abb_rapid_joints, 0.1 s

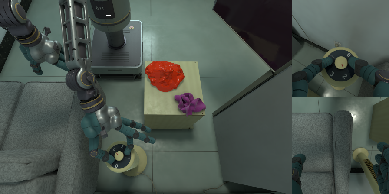R joints -18 46 -19 94 -9 44 -79, 724 -145 842, 0 0 -100, 0 100 0, 202, tips 0 -119 232, 37 116 235, 0 116 235, -37 116 235. L joints -23 84 -50 46 -5 24 143, 1133 187 836, 66 32 -68, 45 -89 2, 46, tips 0 38 232, 37 -153 216, 0 -36 235, -37 -164 207. Torso joints 18. Camera 1173 300 1550, -39 0 -92, 0 100 1
T_ROB_R: MoveAbsJ [-18.4,45.7,-19.1,94.0,-9.3,43.7,-78.5], vmax, fine, tool0;
T_ROB_R: g_MoveTo 201.7;
T_ROB_R: Set_thumb [0.0,-119.0,232.1];
T_ROB_R: Set_index [36.8,116.4,234.7];
T_ROB_R: Set_middle [0.0,116.4,234.7];
T_ROB_R: Set_ring [-36.8,116.4,234.7];
T_ROB_L: MoveAbsJ [-22.6,83.5,-50.4,46.2,-5.4,23.6,143.2], vmax, fine, tool0;
T_ROB_L: g_MoveTo 45.6;
T_ROB_L: Set_thumb [0.0,38.3,231.6];
T_ROB_L: Set_index [36.8,-153.4,215.9];
T_ROB_L: Set_middle [0.0,-35.6,234.6];
T_ROB_L: Set_ring [-36.8,-163.9,206.5];
Set_torso [18.5];

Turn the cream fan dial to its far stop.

T_ROB_R: MoveAbsJ [-18.4,45.8,-19.1,93.9,-9.4,43.8,-78.5], vmax, fine, tool0;
T_ROB_L: MoveAbsJ [-23.9,86.0,-54.3,44.4,-5.3,25.8,147.8], vmax, fine, tool0;
T_ROB_L: Set_thumb [0.0,38.0,231.5];
T_ROB_L: Set_index [36.9,-158.8,211.2];
T_ROB_L: Set_middle [0.0,-36.2,234.5];
T_ROB_L: Set_ring [-36.9,-164.1,206.4];
